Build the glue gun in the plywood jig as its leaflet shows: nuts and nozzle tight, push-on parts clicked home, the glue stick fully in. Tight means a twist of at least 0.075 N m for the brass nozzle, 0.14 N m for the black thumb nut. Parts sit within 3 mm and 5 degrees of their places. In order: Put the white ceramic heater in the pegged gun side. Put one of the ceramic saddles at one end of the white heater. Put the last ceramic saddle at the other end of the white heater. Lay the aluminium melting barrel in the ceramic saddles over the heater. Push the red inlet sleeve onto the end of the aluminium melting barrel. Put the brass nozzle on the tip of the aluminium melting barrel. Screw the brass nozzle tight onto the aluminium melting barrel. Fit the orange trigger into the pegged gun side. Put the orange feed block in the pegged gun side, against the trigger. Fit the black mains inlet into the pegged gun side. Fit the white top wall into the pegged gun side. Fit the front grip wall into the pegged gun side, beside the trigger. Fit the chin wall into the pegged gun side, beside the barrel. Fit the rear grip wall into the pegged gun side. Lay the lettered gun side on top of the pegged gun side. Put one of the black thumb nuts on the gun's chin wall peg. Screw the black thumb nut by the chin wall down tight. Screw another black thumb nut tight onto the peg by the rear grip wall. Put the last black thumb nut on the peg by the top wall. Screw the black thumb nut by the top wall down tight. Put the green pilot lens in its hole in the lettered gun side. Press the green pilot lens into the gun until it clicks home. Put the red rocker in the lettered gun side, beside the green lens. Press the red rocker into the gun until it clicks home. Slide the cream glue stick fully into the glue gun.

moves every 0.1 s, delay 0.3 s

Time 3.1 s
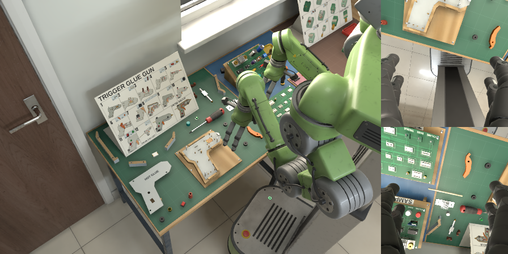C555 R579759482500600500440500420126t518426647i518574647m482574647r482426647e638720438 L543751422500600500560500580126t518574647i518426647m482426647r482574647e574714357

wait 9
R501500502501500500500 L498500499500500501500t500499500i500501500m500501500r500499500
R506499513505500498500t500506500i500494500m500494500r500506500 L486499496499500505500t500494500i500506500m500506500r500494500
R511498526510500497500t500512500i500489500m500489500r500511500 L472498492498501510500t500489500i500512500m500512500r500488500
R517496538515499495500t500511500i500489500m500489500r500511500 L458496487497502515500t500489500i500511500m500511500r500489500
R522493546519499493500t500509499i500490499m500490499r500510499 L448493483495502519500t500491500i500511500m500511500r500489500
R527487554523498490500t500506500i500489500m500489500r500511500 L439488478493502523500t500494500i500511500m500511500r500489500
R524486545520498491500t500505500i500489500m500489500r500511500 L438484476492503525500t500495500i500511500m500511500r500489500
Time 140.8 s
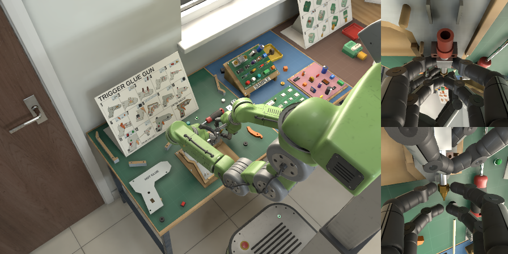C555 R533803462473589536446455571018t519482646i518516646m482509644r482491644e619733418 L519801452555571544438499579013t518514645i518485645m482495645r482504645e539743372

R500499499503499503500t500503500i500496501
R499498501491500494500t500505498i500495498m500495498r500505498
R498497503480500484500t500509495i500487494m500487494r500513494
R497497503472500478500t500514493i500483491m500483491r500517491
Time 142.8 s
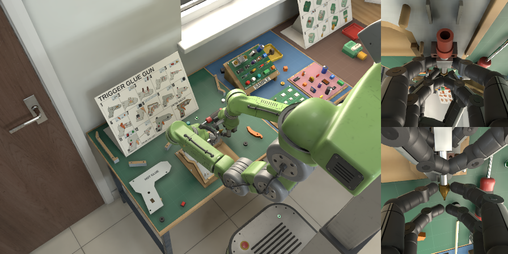C555 R533802462478593529443464574017t518483646i518516646m482509644r482491644e618732419 L519801452555571544438499579013t518514645i518485645m482495645r482504645e539742372

R501502497518499514500i500496501
R500501499506499505500t500499500i500495500r500501500
R499499500494500496500t500504498i500495498m500495497r500505497
R499498503482501486500t500509496i500489495m500488494r500512494
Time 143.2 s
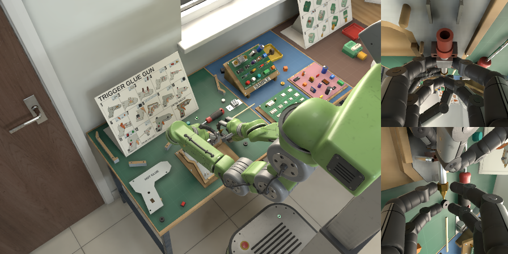C555 R533803462456568558458427554015t518484647i518515647m482512647r482488647e634740412 L519801452555571544438499579013t518514645i518485645m482495645r482504645e539742372

R497498503473500479500t500514494i500484492m500483491r500517492
R496498503468499475500t500515494i500482491m500484492r500516492
R496497503467499475500t500513494
R497497503469500477500t500513495i500481491
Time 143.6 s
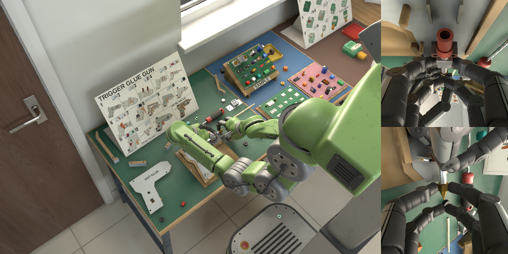C555 R533803462468585542448447567010t518486646i518512646m482506644r482494644e626736415 L519801452555571544438499579013t518514645i518485645m482495645r482504645e539742372

R497498503472500479500
R497498503476500481500
R498498502481500485500e452474534 Le500500500
R499498501486500489500
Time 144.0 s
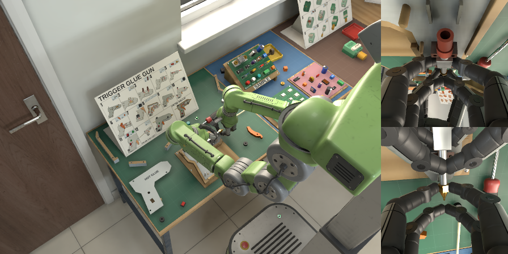C555 R532803462499600502439498579010t518486646i518512646m482506644r482495644e601724429 L519801452555571544438499579013t518514645i518485645m482495645r482504645e539742372

hold
hold
R501498499499500500500
hold
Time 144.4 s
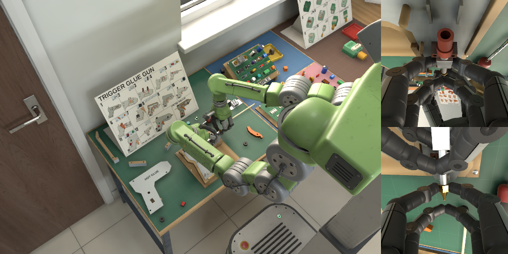C555 R532803463515597482440524577010t518486646i518512646m482506644r482495644e587715440 L519801452555571544438499579013t518514645i518485645m482495645r482504645e539742372

hold
R501500499506500505500t500508497i500488495m500491496r500509496
R502500498512500510500t500501499i500498499m500498499r500502499e532523477
R504500496518500515500t500499500i500501500m500501500r500499500
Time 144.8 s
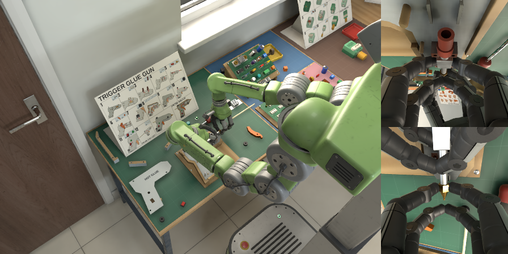C555 R532802463515597481441524577010t518487646i518512646m482506644r482495644e586715440 L519801452555571544438499579013t518514645i518485645m482495645r482504645e539742372

R504500495523500518500t500498500i500501500m500501500r500499500
R504501495526500520500t500498500i500501500m500502500r500498500
R504502495529500522500t500497500i500502500m500502500r500498500
R504503496532500524500t500498500i500502499m500503500r500497500
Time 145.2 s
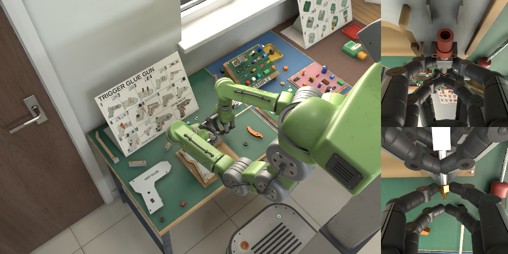C555 R532803462496600505439494579014t518485646i518515646m482508644r482493644e604726427 L519801452555571544438499579013t518514645i518485645m482495645r482504645e539742372

R505503497533500525500i500502499m500502500
R504502496529499523500t500504500i500501500m500501502r500498502
R502502496522499518500i500502501m500501502
R501501498t500504501
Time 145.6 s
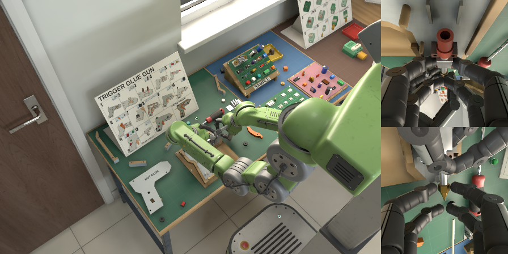C555 R533803462466583545450444566019t518482646i518517646m482510644r482490644e627737414 L519801452555571544438499579013t518514645i518485645m482495645r482504645e539742372

R500499500499500499500t500501499i500497499m500499499r500501499
R499498502486500489500t501505497i500490496m500492496r500508496
R498497503476500481500t501511495i500483493m500485493r500515493
R496497504470500477500t500513494i500482492m500483492r500516492
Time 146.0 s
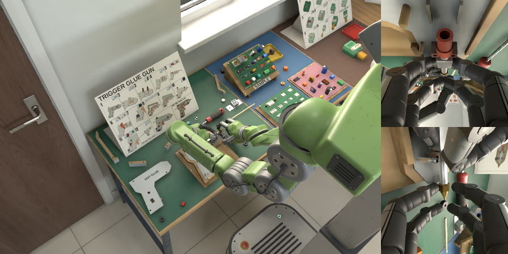C555 R533803461456569557458427554017t518485647i518518646m482511646r482489646e634740412 L519801452555571544438499579013t518514645i518485645m482495645r482504645e539742372

R496497503467499475500t500513494i500483493r500514493
R496497503468499476500m500486493r500514493
R497498503471500478500t500512495
R497498503473500479500
